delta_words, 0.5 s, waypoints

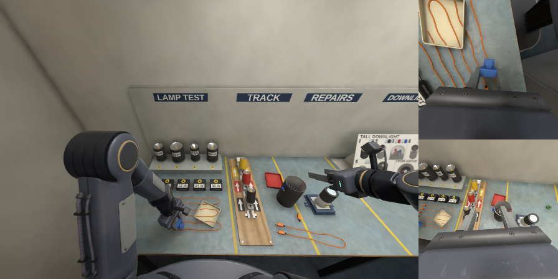R 383 392 301, -15 67 72, 98 0 20, 55. L -147 711 263, 16 99 -7, -39 -1 -92, 35. Base. Camera 774, 0 63 78, 100 0 0

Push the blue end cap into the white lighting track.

R right 0 L right 108 up 18 near 3 tipnear 1 ccw 32 tipright 13 close 35 B500500500
